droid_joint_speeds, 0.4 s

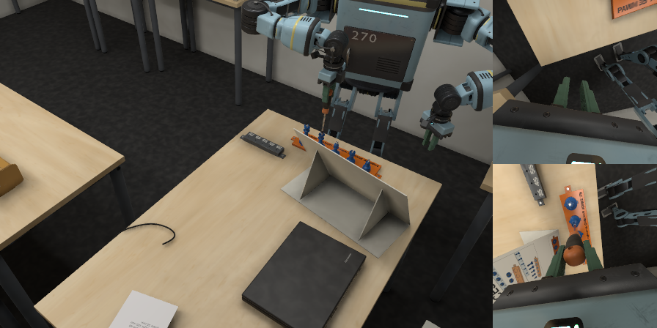R joints 108 34 -94 122 89 -86 12, 368 -109 1002, 1 1 -100, -97 25 -1, 33. L joints 92 64 -105 129 -112 73 24, 327 277 865, 0 0 -100, -71 -71 1, 21. Torso joints 482. Base. Camera 1688 98 1898, -67 -27 -69, -37 93 0

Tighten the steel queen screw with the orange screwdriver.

[0.00, 0.00, 0.01, -0.01, 0.01, -0.02, 2.01, 1.00, 0.01, 0.00, 0.00, 0.01, 0.00, 0.01, 0.00, 0.81, -0.002, 0.000, 0.000, 0.000]
